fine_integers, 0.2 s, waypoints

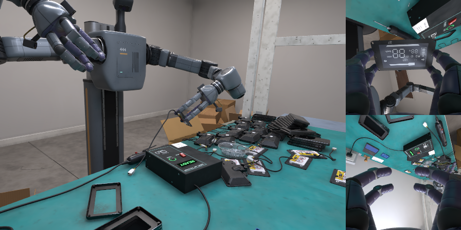R 580 -462 367, 49 48 -73, -73 68 -3, 49, tips 22 -34 157, 22 34 156, -22 34 156, -22 -34 156. L 539 -41 172, -43 -66 -62, 68 -69 26, 141, tips 23 81 176, 22 -79 177, -22 -77 178, -22 75 178. Camera 1104 -767 374, -63 74 -22, 75 66 4
57962,-46247,36671,-9752,22094,3428,4854,2211,-3383,15676,2211,3390,15645,-2211,3392,15646,-2211,-3392,15646,53918,-4081,17206,22977,7775,-9282,14090,2299,8082,17630,2211,-7928,17686,-2211,-7653,17751,-2211,7527,17792

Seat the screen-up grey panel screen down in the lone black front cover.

58108,-46052,37552,-10547,20653,3779,4891,2211,-3376,15677,2211,3372,15644,-2211,3372,15644,-2211,-3372,15644,54524,-6279,21309,22581,6447,-7971,12625,2199,4682,17930,2211,-3128,17886,-2211,-3153,17951,-2211,3027,17892
